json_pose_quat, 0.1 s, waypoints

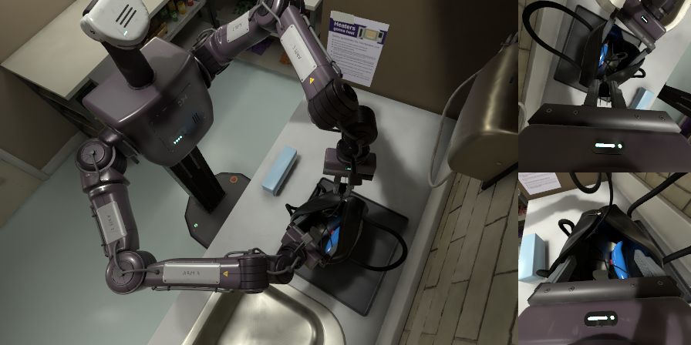R 622 4 1065, 13 83 -55, 99 -16 0, 110. L 621 89 1213, 11 -22 -97, -91 -41 0, 20. Base. Camera 690 -219 1907, -36 29 -89, 79 60 -12
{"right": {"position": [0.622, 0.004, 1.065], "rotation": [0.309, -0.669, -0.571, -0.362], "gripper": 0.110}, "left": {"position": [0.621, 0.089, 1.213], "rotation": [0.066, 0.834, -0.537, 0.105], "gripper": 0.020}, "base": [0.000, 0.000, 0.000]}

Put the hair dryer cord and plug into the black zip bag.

{"right": {"position": [0.622, 0.004, 1.064], "rotation": [0.307, -0.670, -0.571, -0.362]}, "left": {"position": [0.622, 0.089, 1.214], "rotation": [0.066, 0.835, -0.536, 0.105], "gripper": 0.009}}
